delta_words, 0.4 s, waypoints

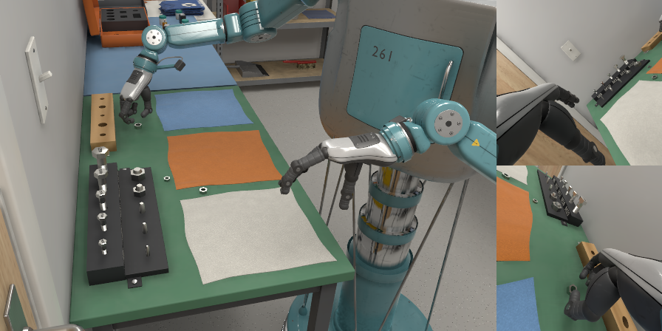R -279 588 1146, 0 100 0, -55 0 -83, 16, tips 17 25 106, 17 68 108, 6 43 74. L 128 447 632, -41 91 -6, 90 42 15, 96, tips 15 12 123, 21 -106 124, 4 -106 125. Base. Camera 1430, 2 53 85, 100 -4 0

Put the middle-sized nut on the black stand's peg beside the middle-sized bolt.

R left 2 down 29 away 3 tipaway 0 open 1t500500500i500500500m500500500
